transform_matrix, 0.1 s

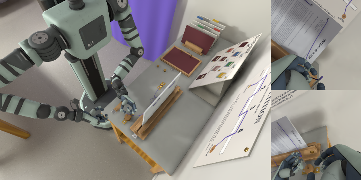R 370 -207 891, 8 93 -36, 94 -19 -27, 10, tips 15 23 90, 14 56 92, 6 37 62, -9 33 56. L 449 -133 847, 50 -86 0, -86 -50 3, 11, tips 14 -23 91, 15 -56 91, 6 -36 62, -9 -34 55. Base. Camera 678 -334 1620, -33 38 -86, 75 66 0
right matrix: 0.319 0.944 0.081 0.370 0.319 -0.187 0.929 -0.207 0.892 -0.270 -0.361 0.891; gripper: 0.010; thumb: 0.015 0.023 0.090; index: 0.014 0.056 0.092; middle: 0.006 0.037 0.062; ring: -0.009 0.033 0.056
left matrix: 0.027 -0.864 0.503 0.449 0.020 -0.503 -0.864 -0.133 0.999 0.033 0.004 0.847; gripper: 0.011; thumb: 0.014 -0.023 0.091; index: 0.015 -0.056 0.091; middle: 0.006 -0.036 0.062; ring: -0.009 -0.034 0.055
base: 0.000 0.000 0.000

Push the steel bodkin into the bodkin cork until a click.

right matrix: 0.319 0.944 0.081 0.370 0.319 -0.188 0.929 -0.207 0.892 -0.271 -0.362 0.891; thumb: 0.015 0.023 0.091; ring: -0.009 0.033 0.055
left matrix: 0.027 -0.864 0.503 0.446 0.020 -0.503 -0.864 -0.127 0.999 0.033 0.004 0.847; middle: 0.006 -0.037 0.062
